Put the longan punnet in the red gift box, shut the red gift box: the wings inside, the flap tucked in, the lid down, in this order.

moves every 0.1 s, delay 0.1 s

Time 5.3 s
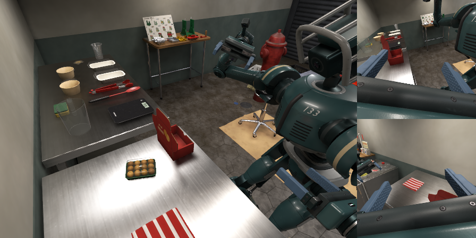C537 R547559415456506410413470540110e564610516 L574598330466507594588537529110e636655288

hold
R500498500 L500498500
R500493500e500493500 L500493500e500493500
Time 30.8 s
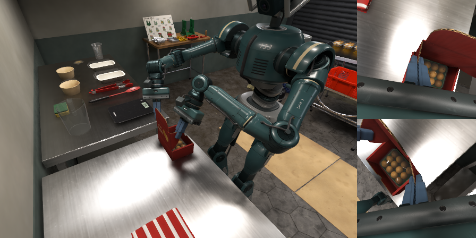C537 R479625419501583444400505505001e498596521 L499625391463585463432502573001e575598364

R504500498502520500500 L498500501500495501500e494471493
R507500497503529500500 L502500496501521501500e520476474
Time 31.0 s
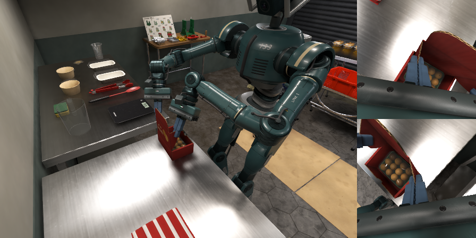C537 R479625419493583445402504518001e498596521 L498625391466585460427502568001e573592364

R510500495503536500500 L505500492502535501500e536486467
R510500494503539500500 L505501491502540501500
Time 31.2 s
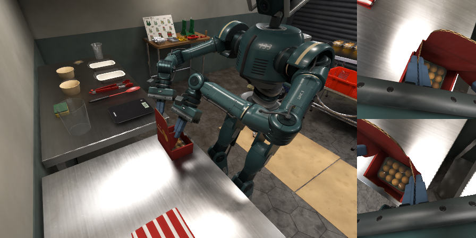C537 R481625418479584450410503543001e498596519 L500625390457585471446501584001e580588357

R508500494503540500500e504504466 L503501491502541501500e541502477
R507501493503541500500 L502501491503540501500
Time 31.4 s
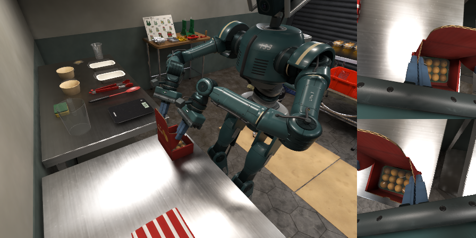C537 R483625417465585460426502567001e498597513 L500625388450585487474499596001e589588352

R506501491503541500500e508497453 L500502490503540501500
R506501490503540500500e506482453 L499502490502540501500
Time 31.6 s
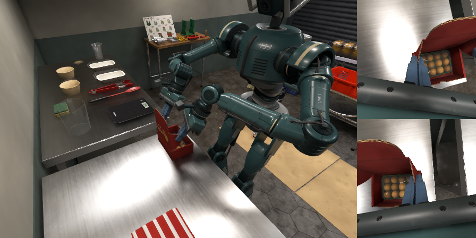C537 R484624416454585474450500586001e500597503 L501625386447585504503497600001e596588349

R505502491502536500500e505471457 L498502491502537501500
R503502492502529500500e505469465 L497502493502532501500
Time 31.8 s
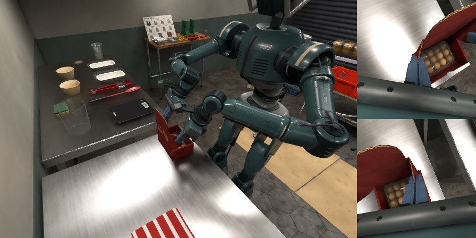C537 R485624414448585488475498597001e501591494 L501625384450584520530496595001e598588348

R501501498501508499500e498476490 L498502497
R499501503499485498500 L499502500500502500500
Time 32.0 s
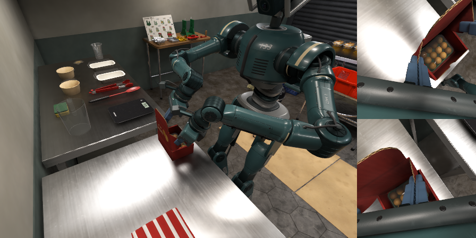C537 R485624413446584494485497599001e501585490 L500625383453583528544495590001e598588348

R498501507498471498500 L500502502499495500500
R497501508498467498500 L500502503499493500500
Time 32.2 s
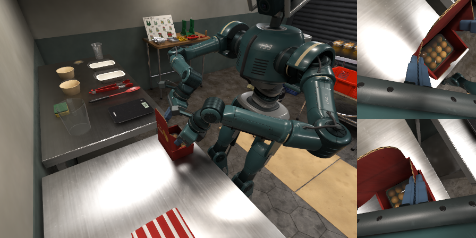C537 R485624415449585482465499594001e498585498 L500625383452584526541495591001e599588347

R496501507498466498500 L500502503499492499500
R495501506498466498500 L500502503500492499500
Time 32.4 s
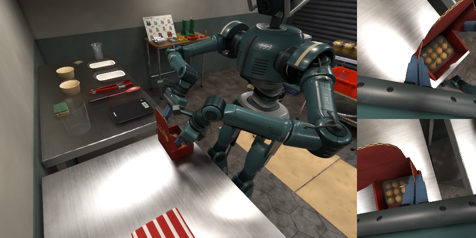C537 R484624416456585470443500582001e496585507 L500625383450584523536496593001e599588347

R494501505498466498500e497507535 L500502503500493499500
R494501505498466498500e499506530 L500502502499493500500
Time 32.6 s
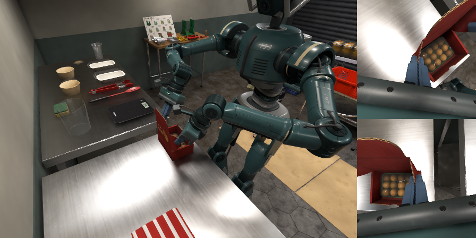C537 R483624417466585459424502565001e495586515 L501625384450584520531495595001e599587347

R494501504498470498500e499501523 L500502502499494500500
R494501502499475499517 L500502502500495500517
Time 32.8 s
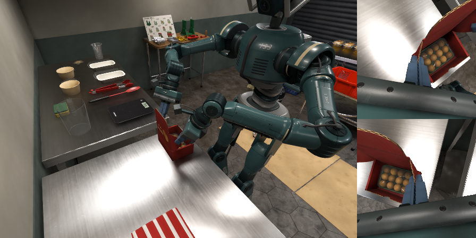C537 R482624418478584451411503546001e495586520 L501625384449584517526496596001e599587347

R496501501500485499500 L500502502500496499500
hold
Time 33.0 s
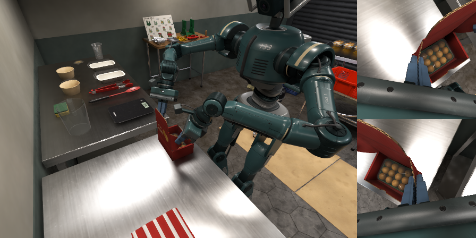C537 R481625419485584448406504534013e495587522 L501625384449584516523496597010e598588348

L499499500
R500499501500501500509 L500497499500500501509
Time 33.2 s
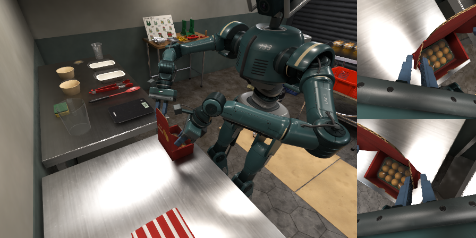C537 R481625419485584448406504533018e495587522 L501625385449584516523496597018e598588348

R502492505 L505491498
R503483511500499500503 L511483496500501500504
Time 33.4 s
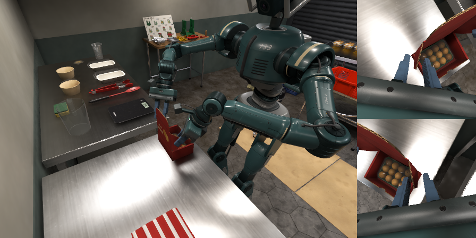C537 R481624419485584448406504534027e495586523 L501624384448584516523496597027e599587347

R501477517496494501500 L515478492501506503500
R498478519493488502500 L515478489503512507500
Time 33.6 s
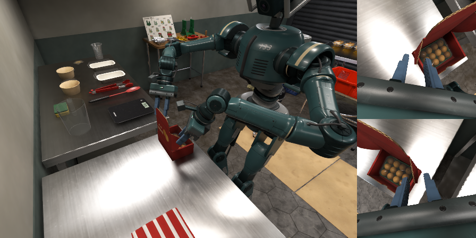C537 R481618423487583446405504530030e495584527 L505619383447583518527496596030e603585346

R492488514489479500500 L507488486506521509500
R486497507486472498500 L498497484509528510497
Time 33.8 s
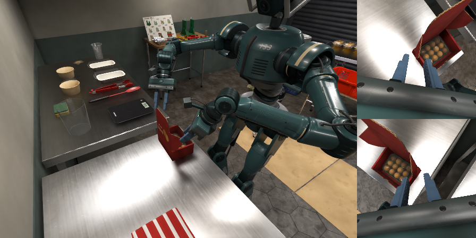C537 R480615426495579438401505516030e495585533 L507615380445579529541495591030e608585344

R481505502485469497500 L491504483510532511500
R480507500485468498496 L489507485510533511500
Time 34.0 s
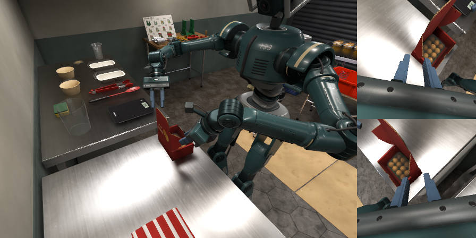C537 R476616427511571431401508493030e497589535 L505616376448572547561492579027e608588345

R482507499485468498500 L490507486510531511500
R484506500486471498500 L491506487509529510500
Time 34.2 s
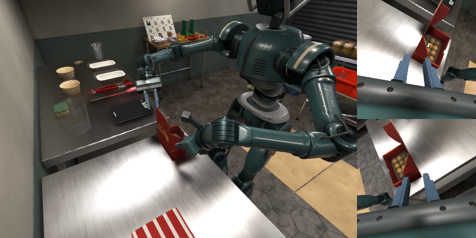C537 R472617427529563428405508469026e497593529 L503617373456563563578492562027e601592348

R491505500491481499500 L495504492506519507500
R497502500496492500500 L498502497
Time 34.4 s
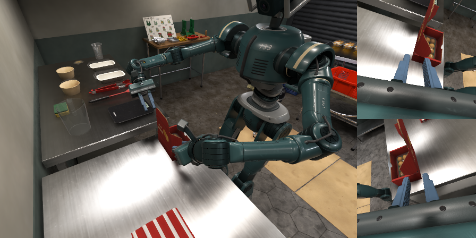C537 R470618427541557429412507454026e497594522 L501618371464557573587494548027e594593351

hold
L501500500499500500500
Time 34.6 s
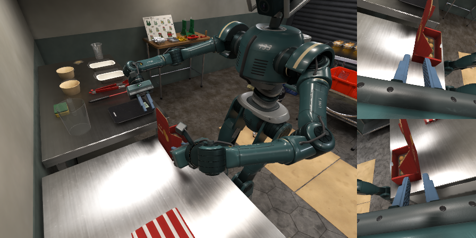C537 R470618427542557429413506452026e497594521 L501618371464557574588494548027e593593351

L499500500
R504502492500501501500 L496501507499500501500
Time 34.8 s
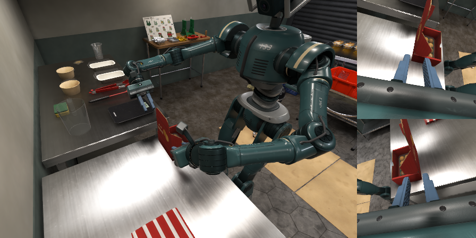C537 R470618427542557430412506452026e497594522 L501618371464557574588494548027e593593351

R512502483499500503500 L493502517499500503500
R515502479499500503500 L491503522499500503500
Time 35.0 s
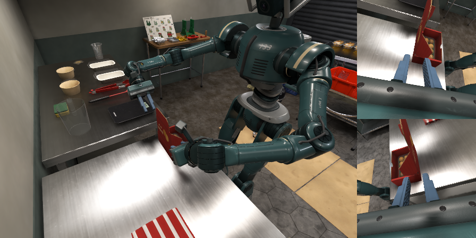C537 R472619423541557429412504452026e497595521 L500619374463557573588497547027e593594351

R513501481 L490502520
R512501483 L492501520
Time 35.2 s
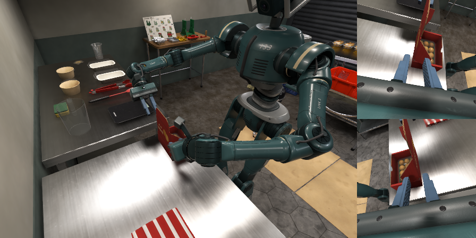C537 R475619419540558429412502452026e497595519 L498619379462557573588498548027e592595352

R513501484499500500503 L494500520
R514501485 L495501520
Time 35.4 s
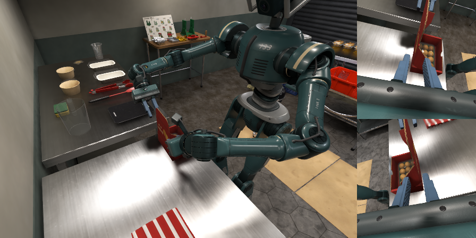C537 R478619416540557429412502452029e497596517 L496619383462557573588498548027e592595353

R515501485 L496501520499500500500
R515503490498500505500 L499503518497500505500
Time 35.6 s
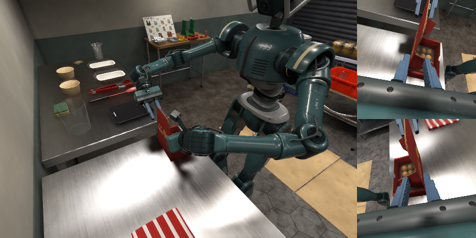C537 R481619413540557428412502452029e498597516 L496619387462558572588498548027e591596353

R514505496494500511500 L504506515494500511500
R512508501492500515500 L508509510492500515500
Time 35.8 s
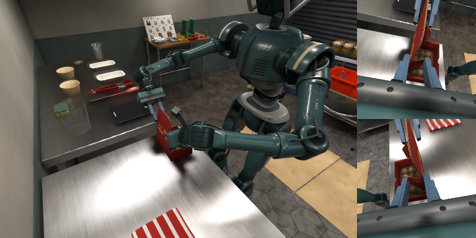C537 R484620412536557426412493452029e498598519 L496620391458557570588507547028e594597352

R511510504491500518497 L509510507491500518500
R510511504490501519497 L509511505490500519497
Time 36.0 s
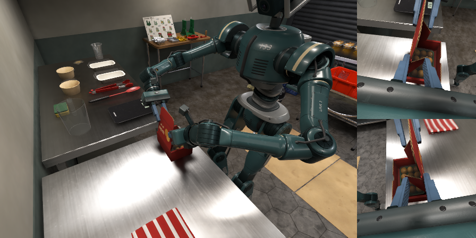C537 R486622412528556422414479453028e499601524 L498622392450556566586521547028e600600351

R509511504490500518500 L508512504490500519496
R507511504490500518500 L507512503490500518500
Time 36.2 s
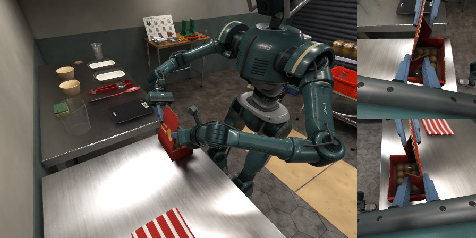C537 R488625413521553418418463456026e501603530 L500625393442553562582537544024e606602350

R505512504490500518511 L506512503490500517514
R505511503492500514500 L505511502492500514500
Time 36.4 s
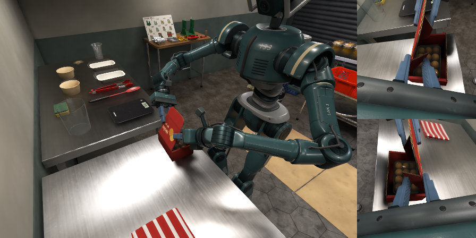C537 R489627414513549414424449459027e503606534 L501627394436550558576550541029e611604350

R505510503496500509525 L505508502495500509522
R504508503498500504500 L504507501498500505500
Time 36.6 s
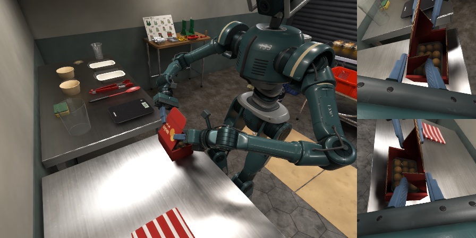C537 R491629415510547412428442461045e504608536 L503629394432547556572558539047e614605350

R504507504 L504506501499500502495
R503504503500500500500 L503504500500500500500
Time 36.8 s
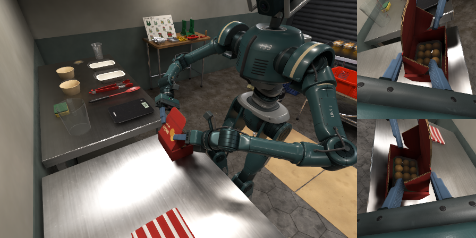C537 R491630415509546412429441462052e505608537 L503631394431546556571559539051e615606350

hold
R499500500
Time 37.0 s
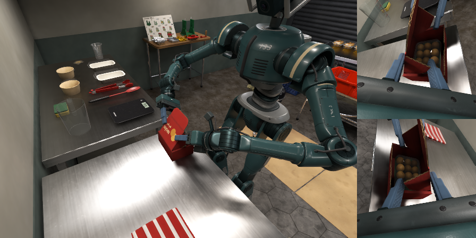C537 R492631416509546412429441462052e505608538 L504631395431546556571559539044e616606350

hold
hold
R499493511500500500503
